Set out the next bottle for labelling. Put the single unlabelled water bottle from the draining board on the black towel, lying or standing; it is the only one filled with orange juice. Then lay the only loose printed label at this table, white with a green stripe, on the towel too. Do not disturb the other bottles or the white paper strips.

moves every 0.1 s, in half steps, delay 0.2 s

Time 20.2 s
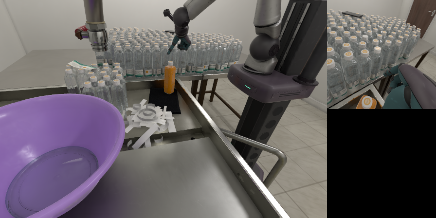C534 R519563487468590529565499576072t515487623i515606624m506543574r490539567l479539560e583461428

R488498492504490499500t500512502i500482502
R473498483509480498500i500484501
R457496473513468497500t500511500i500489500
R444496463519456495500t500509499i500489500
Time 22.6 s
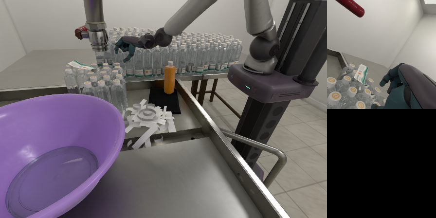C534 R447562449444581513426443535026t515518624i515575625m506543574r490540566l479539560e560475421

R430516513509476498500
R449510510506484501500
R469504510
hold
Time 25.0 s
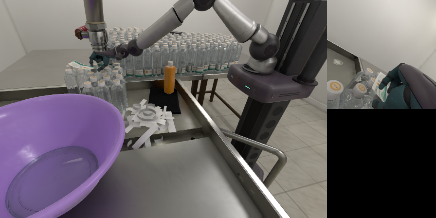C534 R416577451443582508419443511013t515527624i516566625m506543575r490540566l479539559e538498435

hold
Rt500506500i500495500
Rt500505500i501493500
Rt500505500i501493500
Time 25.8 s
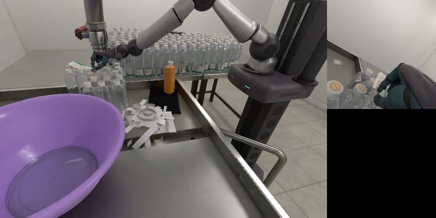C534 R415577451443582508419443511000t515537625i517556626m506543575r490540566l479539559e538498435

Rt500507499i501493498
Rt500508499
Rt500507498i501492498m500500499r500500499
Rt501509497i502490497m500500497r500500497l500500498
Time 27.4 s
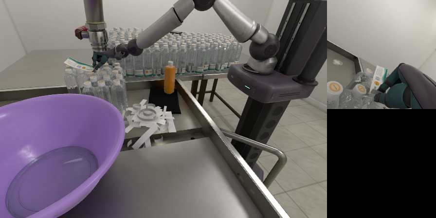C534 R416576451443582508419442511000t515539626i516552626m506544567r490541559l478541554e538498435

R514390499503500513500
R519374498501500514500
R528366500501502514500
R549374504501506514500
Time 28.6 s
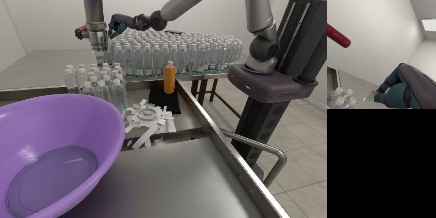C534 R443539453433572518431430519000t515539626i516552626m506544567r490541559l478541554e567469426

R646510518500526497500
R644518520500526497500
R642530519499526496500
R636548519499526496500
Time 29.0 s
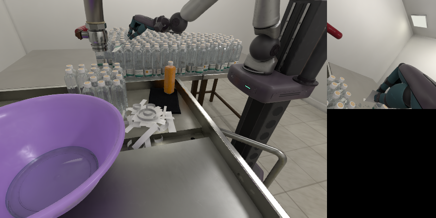C534 R465540456435572527434430528000t515539626i516552626m506544567r490541559l478541554e581462423

R626566516496528495500
R614586514496528495500
R598602513497526493500
R581618511495524491500
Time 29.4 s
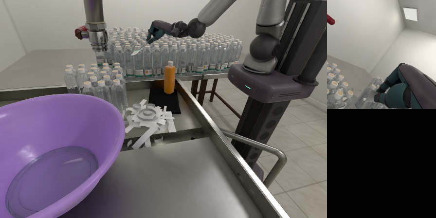C534 R486546459441573534437432537000t515539626i516552626m506544567r490541559l478541554e591459424

R564628510495524491500
R550634508494522492500
R539634507494520492500
R532628505494518492500
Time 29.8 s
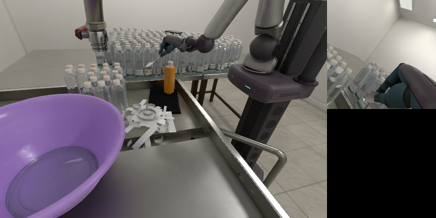C534 R500563461449576540441435547000t515539626i516552626m506544567r490541559l478541554e582463418

R528616506494516492500
R522596505495512494500
R518576503495510494500
R513554503
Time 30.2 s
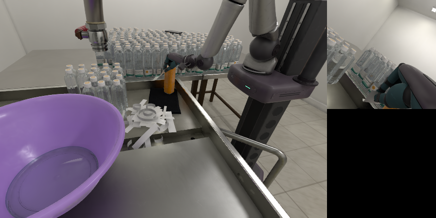C534 R506583461456579543444439555000t515539626i516552626m506544567r490541559l478541554e565475409

hold
hold
R503504503500502500500
hold
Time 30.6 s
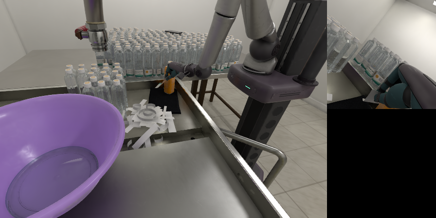C534 R508593462460581543445441559000t515539626i517552626m506544567r490541559l478541554e557483405

hold
hold
hold
hold
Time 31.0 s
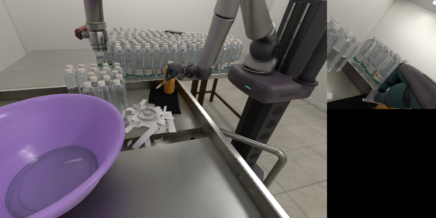C534 R508594462460581543445441559000t515539626i517552626m506544567r490541559l478541554e557484405

hold
hold
hold
hold
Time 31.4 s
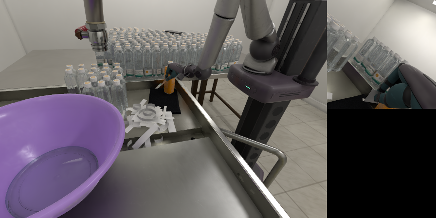C534 R508594462460581543445441559000t515539626i517552626m506544567r490541559l478541554e557484405

hold
hold
hold
hold
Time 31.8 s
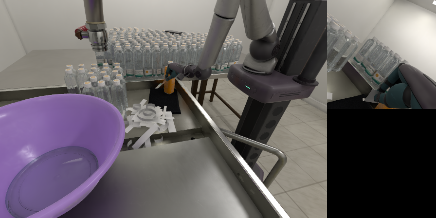C534 R508594462460581543445441559000t515539626i517552626m506544567r490541559l478541554e557484405

hold
hold
hold
hold
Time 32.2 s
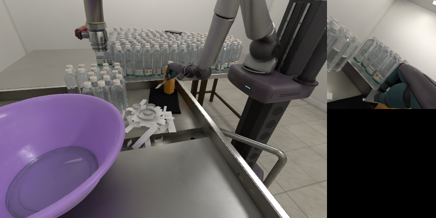C534 R508594462460581543445441559000t515539626i517552626m506544567r490541559l478541554e557484405

hold
hold
hold
hold
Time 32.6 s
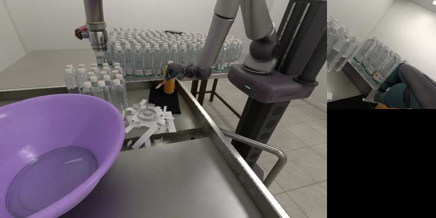C534 R508594462460581543445441559000t515539626i517552626m506544567r490541559l478541554e557484405

hold
hold
hold
hold
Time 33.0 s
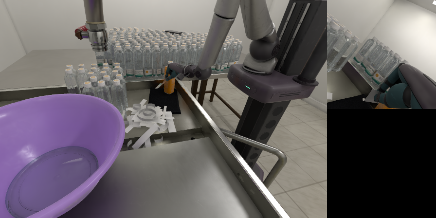C534 R508594462460581543445441559000t515539626i517552626m506544567r490541559l478541554e557484405

hold
hold
hold
hold
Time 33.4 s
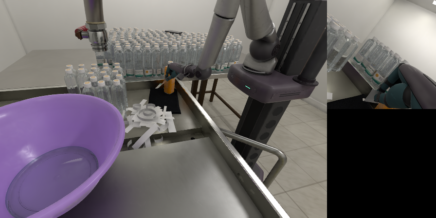C534 R508594462460581543445441559000t515539626i517552626m506544567r490541559l478541554e557484405

hold
hold
hold
hold
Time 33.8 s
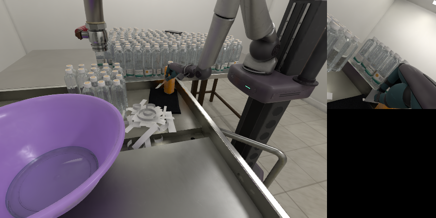C534 R508594462460581543445441559000t515539626i517552626m506544567r490541559l478541554e557484405

hold
hold
hold
hold
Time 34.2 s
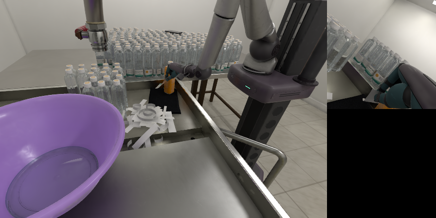C534 R508594462460581543445441559000t515539626i517552626m506544567r490541559l478541554e557484405

hold
hold
hold
hold
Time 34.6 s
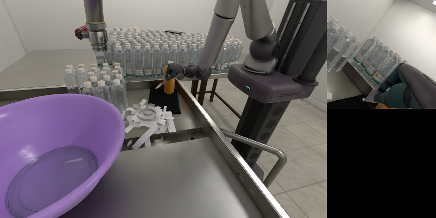C534 R508594462460581543445441559000t515539626i517552626m506544567r490541559l478541554e557484405

hold
hold
hold
hold
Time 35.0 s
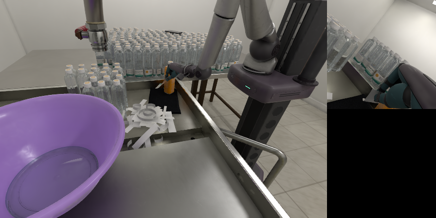C534 R508594462460581543445441559000t515539626i517552626m506544567r490541559l478541554e557484405

hold
hold
hold
hold
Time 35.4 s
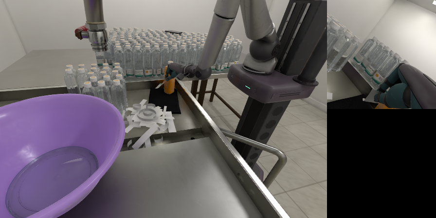C534 R508594462460581543445441559000t515539626i517552626m506544567r490541559l478541554e557484405

hold
hold
hold
hold
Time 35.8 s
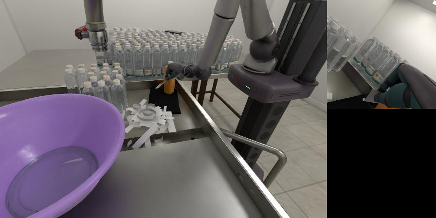C534 R508594462460581543445441559000t515539626i517552626m506544567r490541559l478541554e557484405

hold
hold
hold
hold
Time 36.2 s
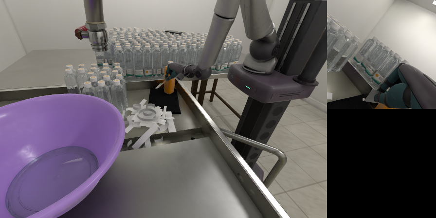C534 R508594462460581543445441559000t515539626i517552626m506544567r490541559l478541554e557484405

hold
hold
hold
hold
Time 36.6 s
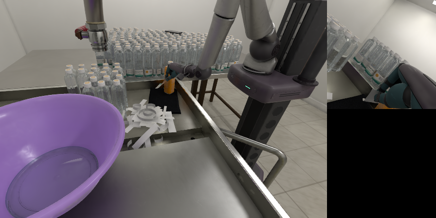C534 R508594462460581543445441559000t515539626i517552626m506544567r490541559l478541554e557484405

hold
hold
hold
hold
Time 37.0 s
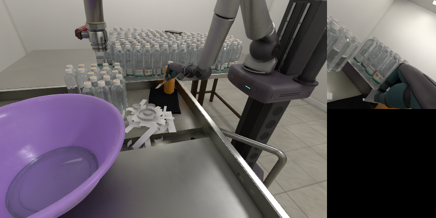C534 R508594462460581543445441559000t515539626i517552626m506544567r490541559l478541554e557484405

hold
hold
hold
hold
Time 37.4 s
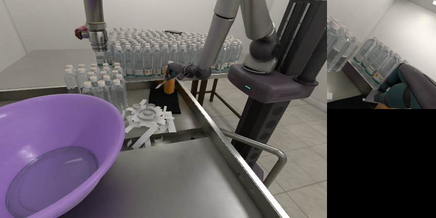C534 R508594462460581543445441559000t515539626i517552626m506544567r490541559l478541554e557484405

hold
hold
hold
hold
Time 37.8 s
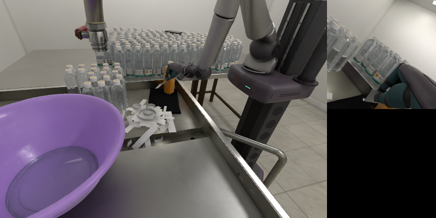C534 R508594462460581543445441559000t515539626i517552626m506544567r490541559l478541554e557484405

hold
hold
hold
hold
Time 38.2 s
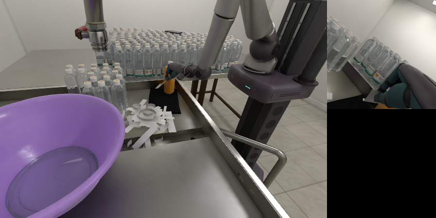C534 R508594462460581543445441559000t515539626i517552626m506544567r490541559l478541554e557484405

hold
hold
R505514496
R510532490
